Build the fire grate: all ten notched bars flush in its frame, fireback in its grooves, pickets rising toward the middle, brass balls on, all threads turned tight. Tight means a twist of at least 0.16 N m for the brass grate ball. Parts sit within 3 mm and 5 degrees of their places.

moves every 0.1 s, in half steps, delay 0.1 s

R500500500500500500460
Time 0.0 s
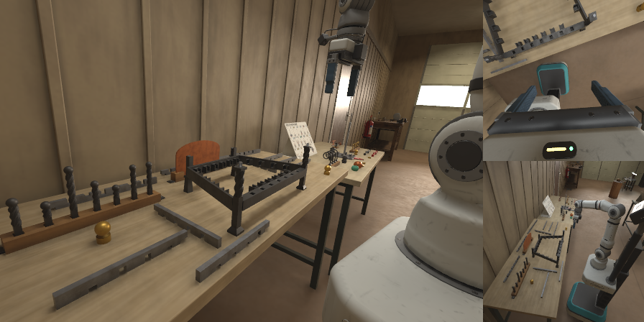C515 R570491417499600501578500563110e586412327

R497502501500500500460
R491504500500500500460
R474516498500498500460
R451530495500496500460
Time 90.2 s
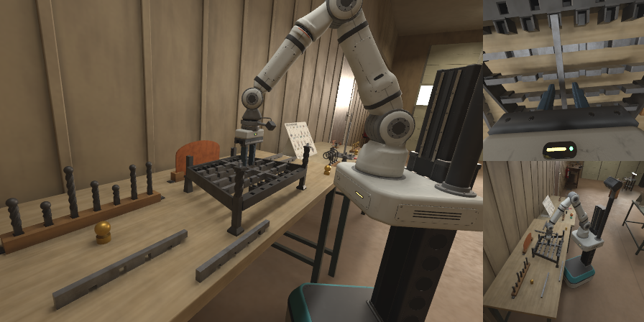C515 R511554444499600500437499423033e575425440

R548486401500526500500
R555496390500530500500
R556500387500530500500
R556502386499530498500
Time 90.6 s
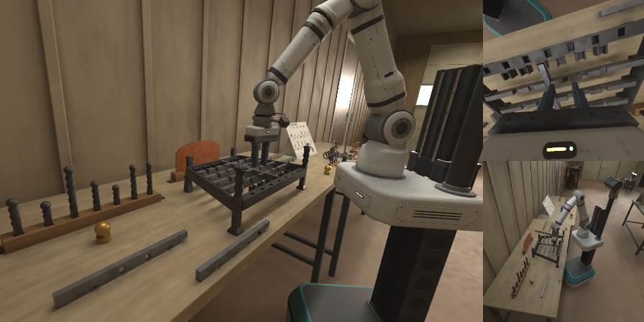C515 R521551423499600500423500436033e582421430

R556502386497530499500
R556502386498530501500
R556502386500530500500
R554502386500530500500
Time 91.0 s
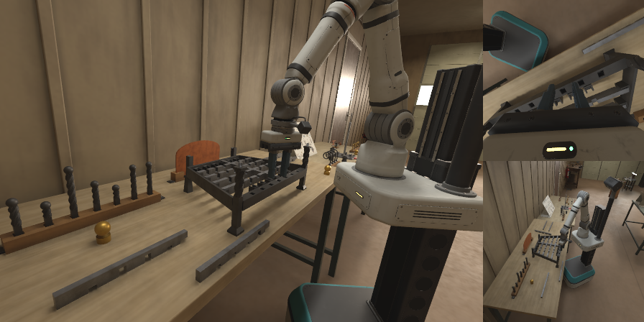C515 R533552399499600501411499455033e588420420

R554502386497530499500
R553506389497530499500
R552512393497528499500
R541522411498524501500
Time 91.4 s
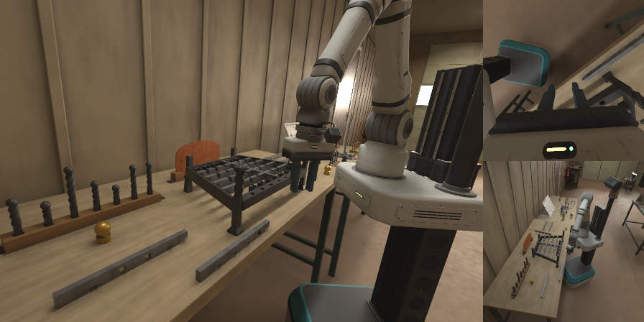C515 R544552375499600501403500475033e591422410

R529532438498516501500
R516532465499510498500
R505524484499504498500
hold
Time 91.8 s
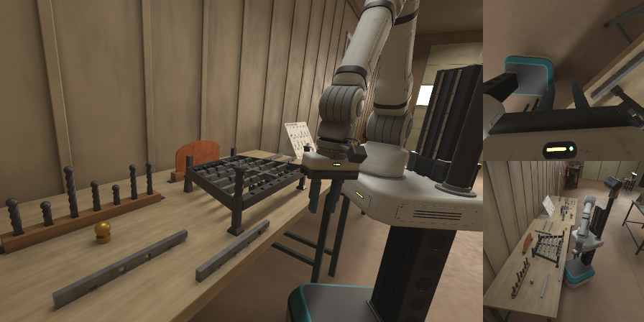C515 R550558364500600501401500486033e589425402

R500504500
hold
hold
hold
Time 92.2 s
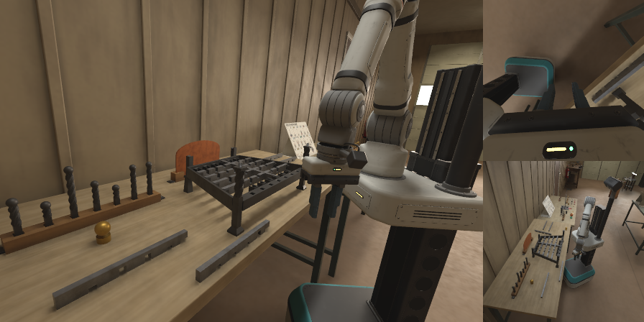C515 R550559363500600500401500485033e589425402

R494498500500504500500
R481496500500510500500
R453490498500524500500
R423484497500540500500
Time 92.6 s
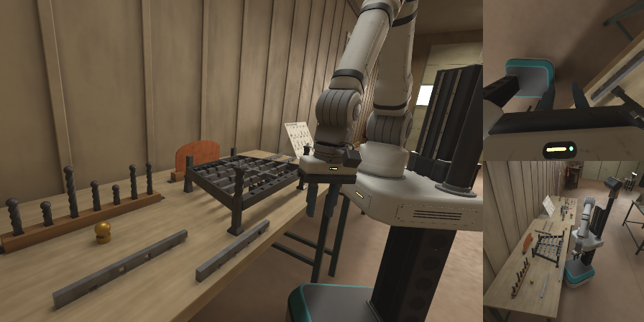C515 R545558363500600500400500494033e587426402

R398480495500552500500
R383478496500560500500
R377478495501564502500
R381484496501562502500
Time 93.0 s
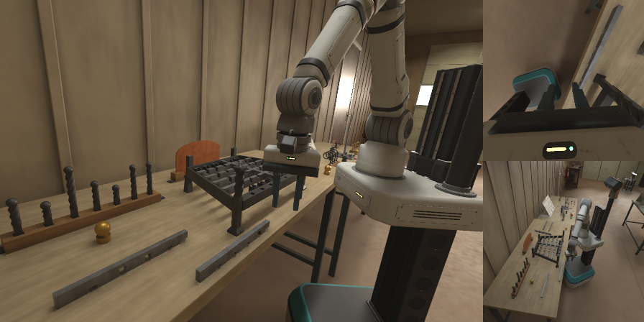C515 R522554362500600500406500535033e576431403

R405498497501550502500
R430510499498536501500
R462512500499522503500
R485508499
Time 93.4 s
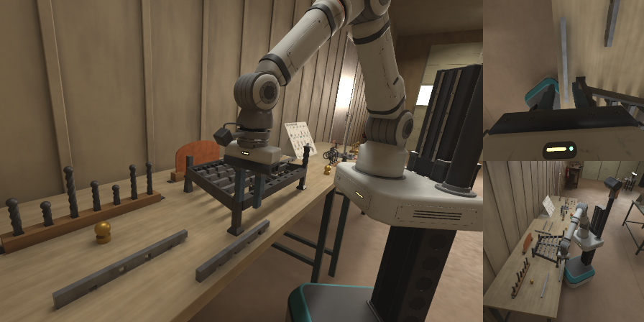C515 R506555362500600500420500560033e568438402

R497504499
R500502500500500500500
hold
hold
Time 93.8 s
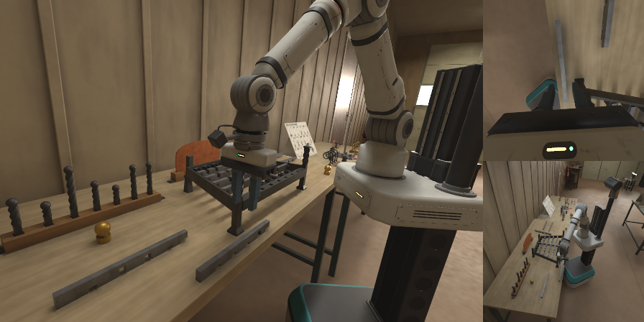C515 R506555362500600500421500561033e567438401

hold
R499502496
R498504494
R498514492500498500500
R496522493
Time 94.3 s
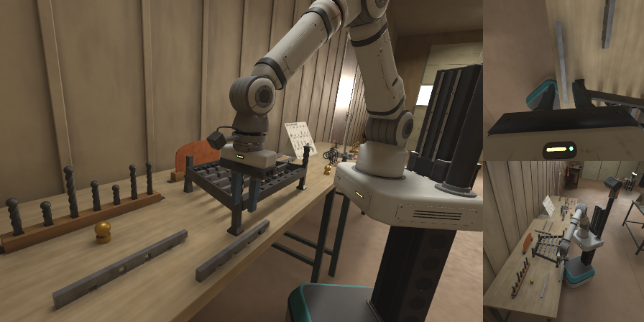C515 R505557361500600500421500561033e566439400

R496530495
R499532496
R499532498
R500532500
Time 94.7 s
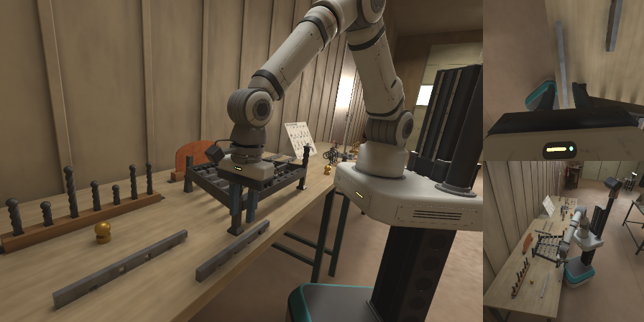C515 R505563360500600500420500561033e564443398

R501532502
R500532500
R502532499
R500532500
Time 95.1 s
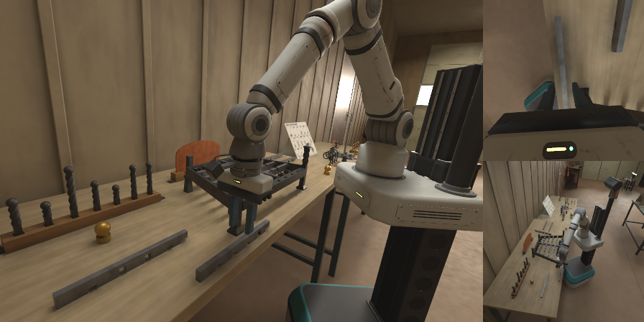C515 R505570360500600500420500561033e561446397

R501532502
R501532502
R500530500
R500528500
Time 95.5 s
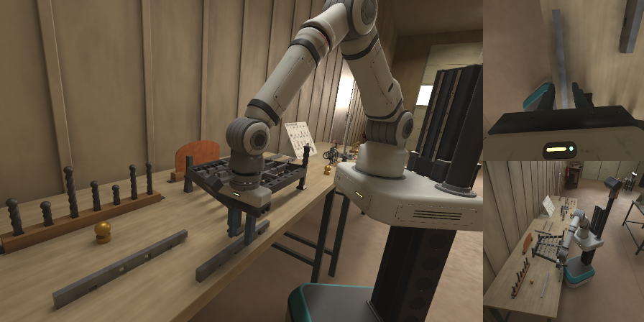C515 R505577360500600500420500561033e558450395

R500520500
R500510500
R502504499
hold
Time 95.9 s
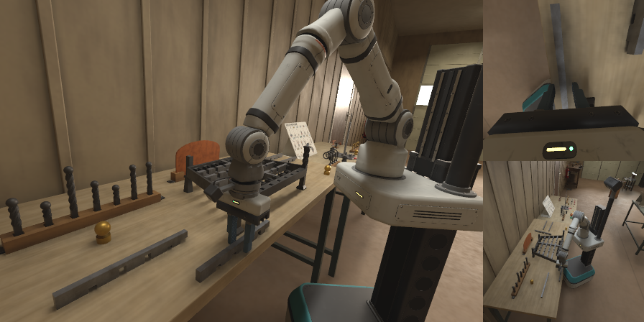C515 R505580360500600500420500561033e557452394

R500500500
R500498500500500500466
hold
R500500500
hold
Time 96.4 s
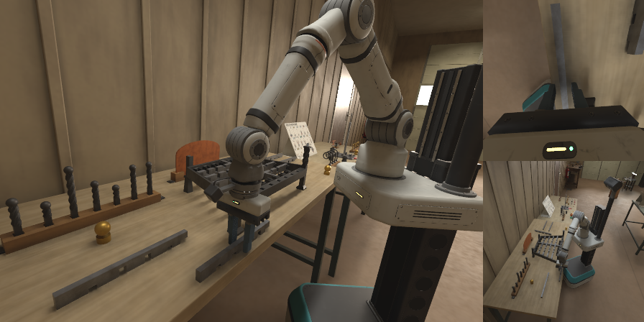C515 R505580360500600500420500561022e557452394

hold
hold
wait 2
R500494500
R500486500
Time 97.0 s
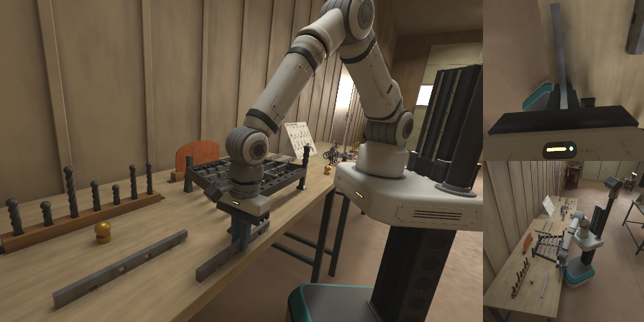C515 R505580360500600500420500561011e557452394

R500460500
R500430500
R500396500
R499380504500504500500
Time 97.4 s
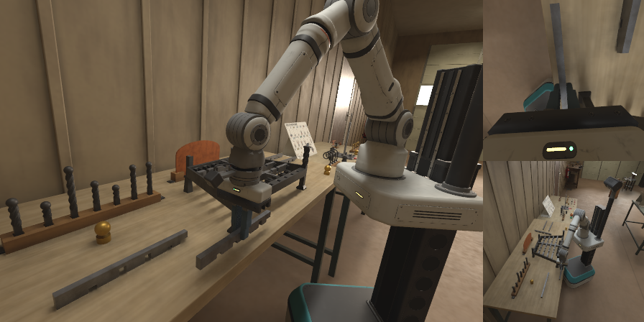C515 R505567360500600500420500561011e562445397

R497372511500510500500
R494374521500516500500
R490378533500524500500
R487388546500532500500
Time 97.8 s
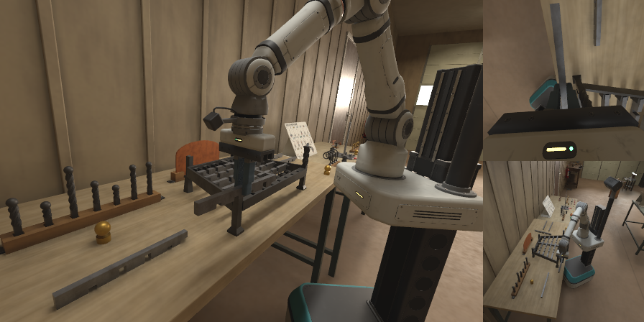C515 R504542365500600500428500569011e571433406

R484414562500544500500
R481444573500554500500
R478474583500560500500
R478494587500564500500
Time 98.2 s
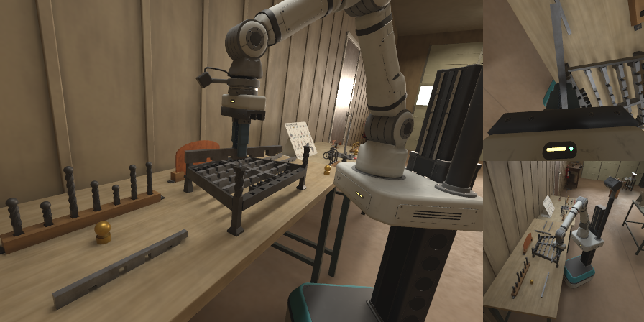C515 R500529379500600500458500591011e575428415

R478512589500566500500
R478522589501564502500
R480528588503564501500
R480530588502564499500
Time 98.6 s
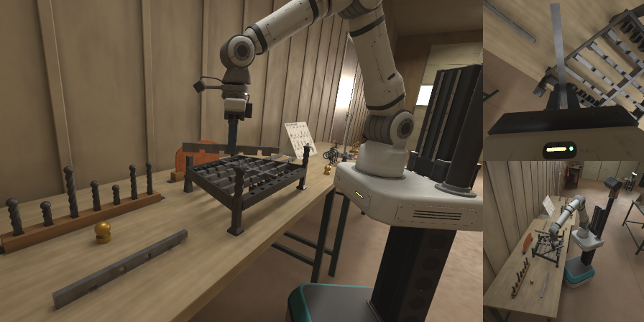C515 R495534398500600500505500600011e572428422

R478532587500564500500
R479534585500562500500
R482540575500556500500
R487550563501546502500
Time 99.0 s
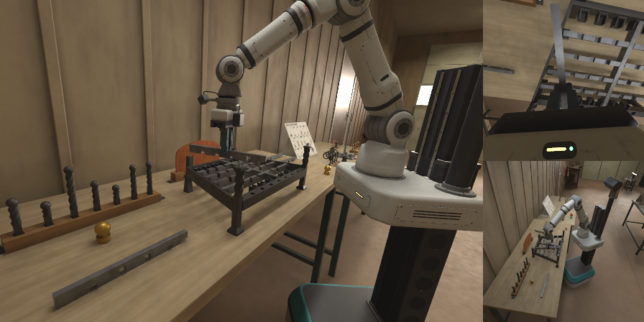C515 R491542416500600499549500587011e567431429

R490556541501528502500
R496552520500514500500
R500532506
R500514500
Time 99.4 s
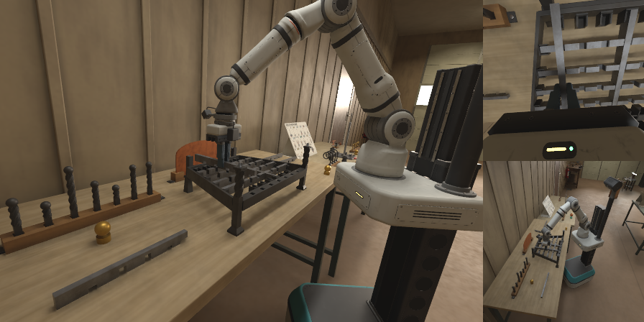C515 R489553422500600499561500579011e561435431

hold
R502498499
hold
hold
hold
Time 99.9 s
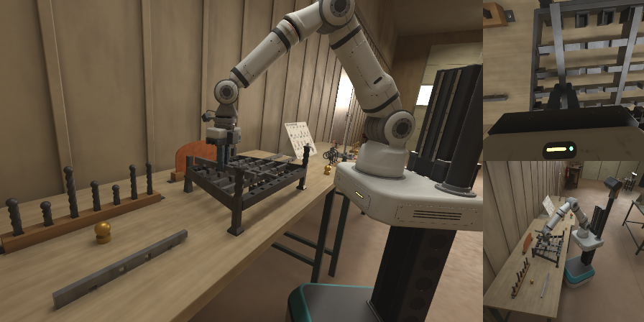C515 R489554422500600499560500580011e560435430

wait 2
R502500499501500502500
R503504497
R505506496
R503506497
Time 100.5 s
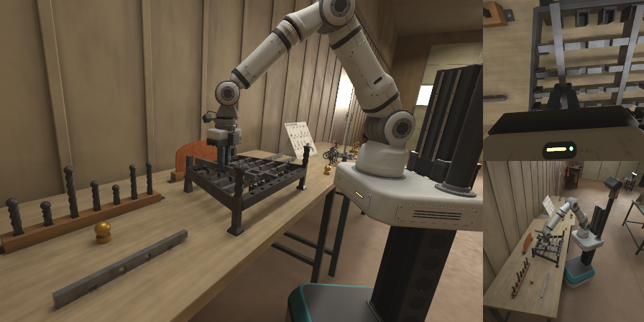C515 R490555421499600500560501580011e560435430

R502508499
R500508500
R500508500
R500508500
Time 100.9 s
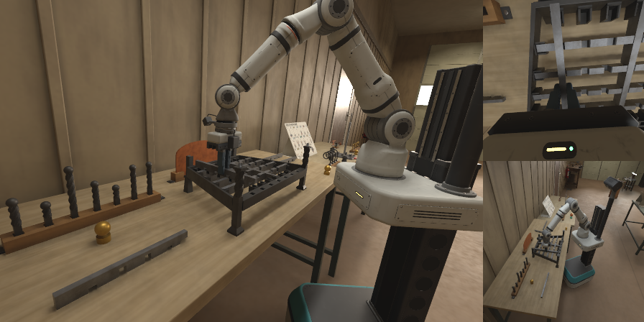C515 R490557421500600500560500580011e559437430

R502508499
R501508502
R501508502
R500508500
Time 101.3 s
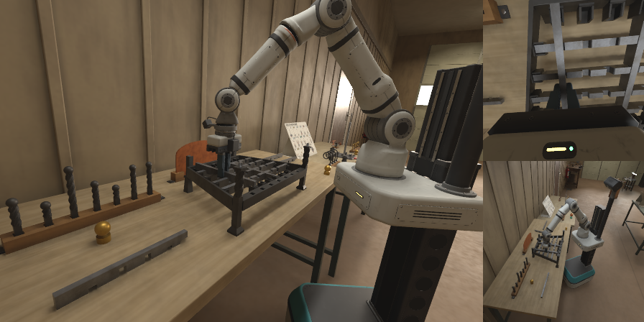C515 R490560421499600500560501580011e558438430

R500508500
R500508500
R500508500
R502508499
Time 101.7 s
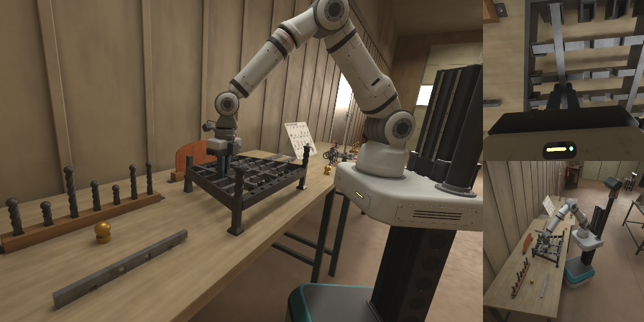C515 R489562421500600500560500580011e556439430

R502504499
hold
hold
R500496500
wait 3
R500500500500500500522
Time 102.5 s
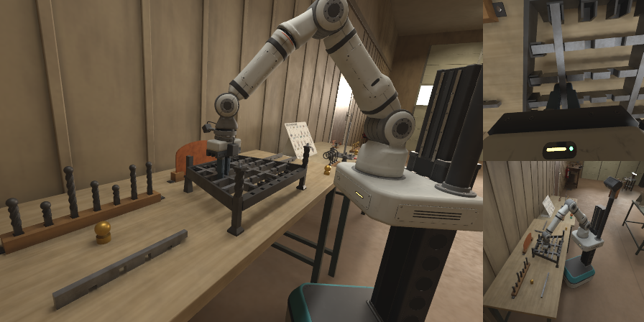C515 R489563421500600500560500580011e556439430

hold
hold
hold
hold
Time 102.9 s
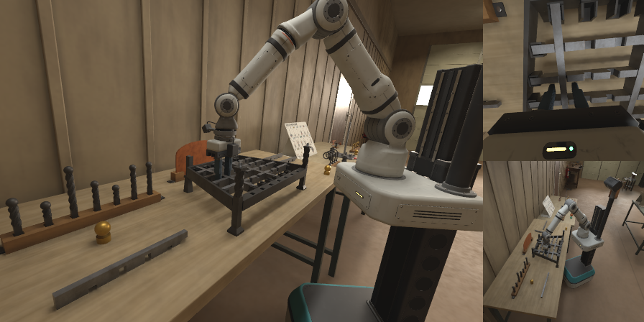C515 R489563421500600500560500580033e556439430

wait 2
R502496499
R503486501
R504460507
R509442522500496500500
R523444551500488500500
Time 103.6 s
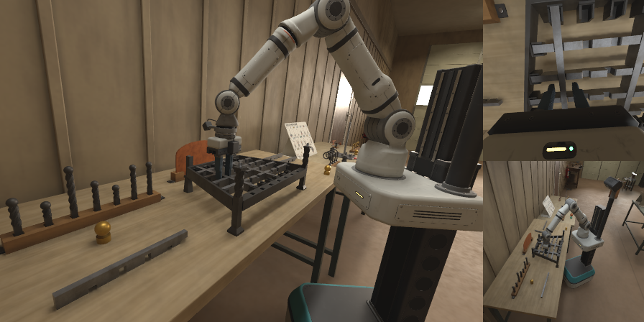C515 R490557422499600500560501580033e560435431

R534460581500482500500
R542476604500478500500
R547488613499476498500
R548492617499476498500
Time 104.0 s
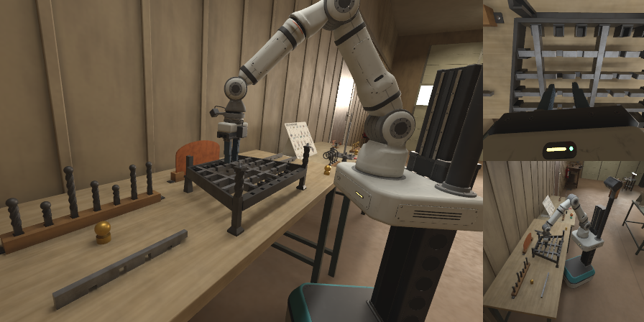C515 R497550440499600499549501587033e569429441

R548490617502476499500
R548490617502476499500
R550490616502474499500
R547494615502476499500
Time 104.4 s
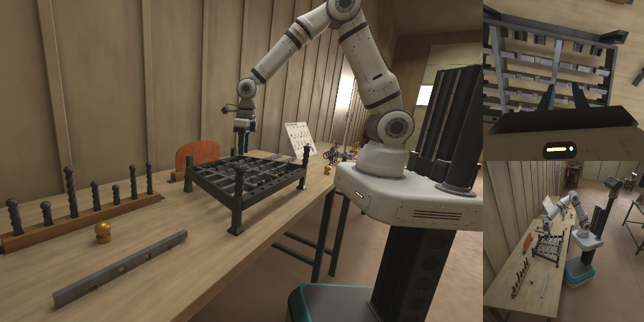C515 R508548465499600499533501595033e575426451

R544502605502478499500
R532520580502484499500
R521532552501488497500
R508528525
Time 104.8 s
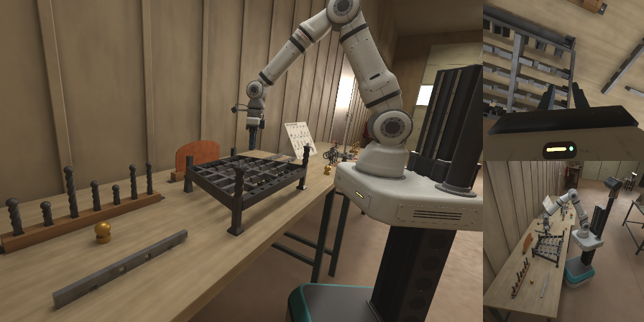C515 R516550485499600500519500598033e577426459

R502516508
R500506500501500502500
hold
R500500500
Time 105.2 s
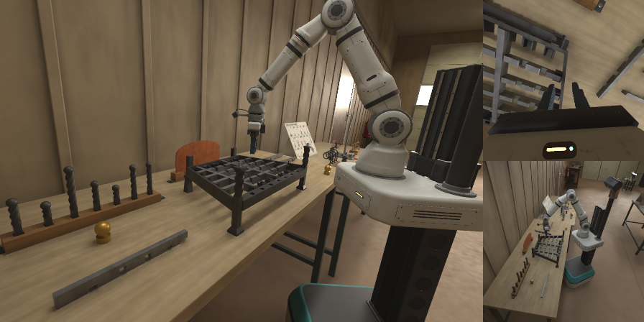C515 R517553487500600500517500599033e576427460

hold
hold
R502500508500504500500
R506500519500508500500
R516504550500520500500
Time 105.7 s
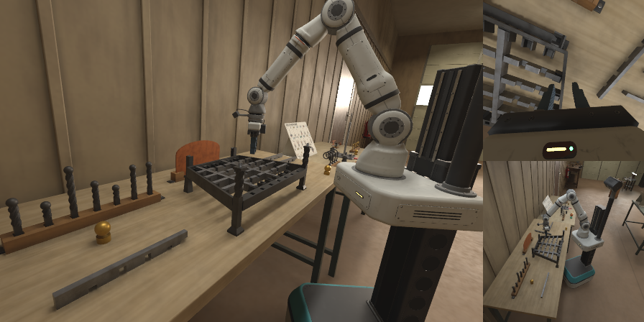C515 R517553488500600500519500598033e576427461

R525512578500532500500
R532526601500540500500
R535538609500544500500
R535544610500546500500
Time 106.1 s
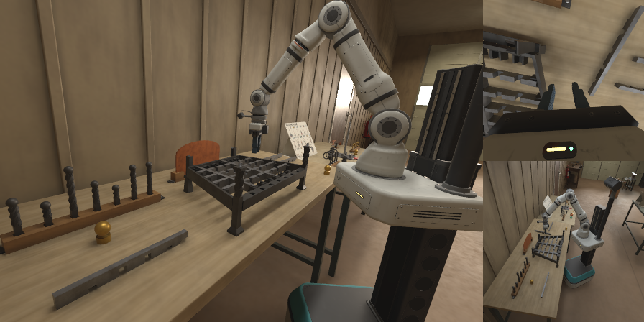C515 R522557505500600500541500591033e576431472

R533548609502544499500
R527550592502538499500
R522550569502528499500
R513536540502516499500
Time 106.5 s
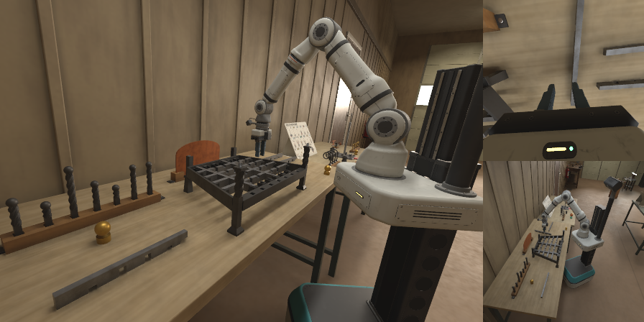C515 R529567526500600500566501575033e574440485

R505520517
R501506502500502500500
hold
R500500500
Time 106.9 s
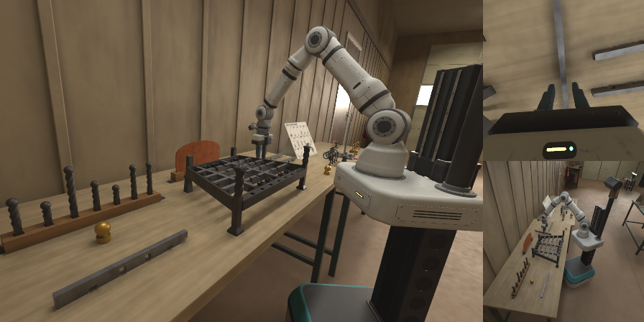C515 R530571529500600500570500571033e573441488

hold
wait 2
R497504503
R492508509
R485520518
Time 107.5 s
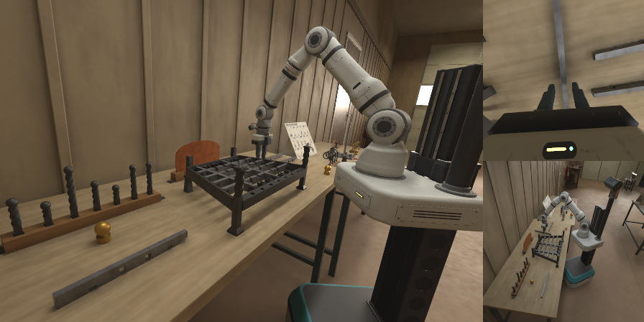C515 R530572530500600500570500571033e573443488

R480530523
R483534518
R490530509
R497522503
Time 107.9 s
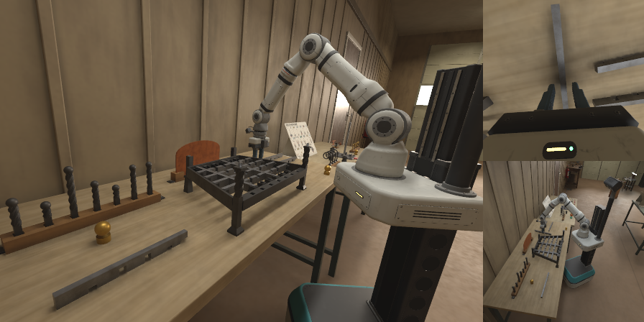C515 R526578534500600500570500571033e569449492

R500512500
hold
hold
R500500500500500500466
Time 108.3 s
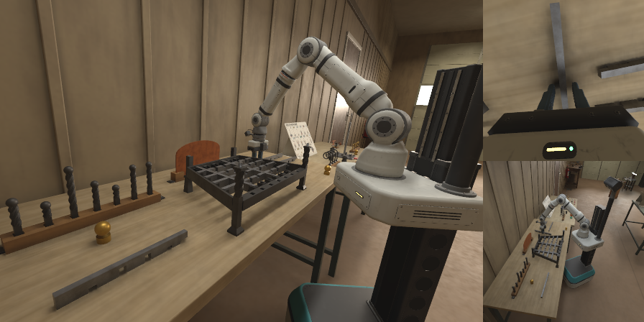C515 R526580534500600500570500571033e568450493

hold
hold
hold
hold
